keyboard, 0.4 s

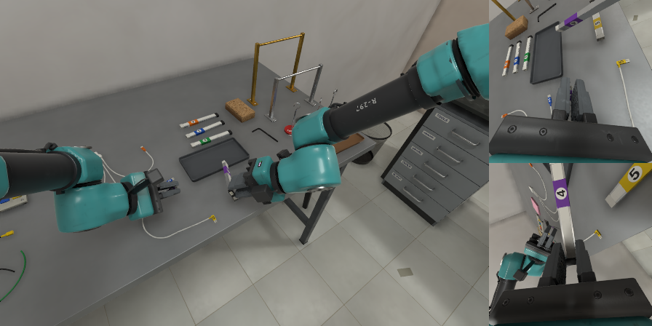R 8 466 359, -80 57 20, 54 82 -18, 17. L -153 493 365, 64 47 60, 31 56 -77, 7. Camera 575, 4 73 68, 100 -5 0

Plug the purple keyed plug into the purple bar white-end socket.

R> a9 r10 s29 k4 q9 j12 x17 L> a6 r8 s5 i12 e8 l1 x7
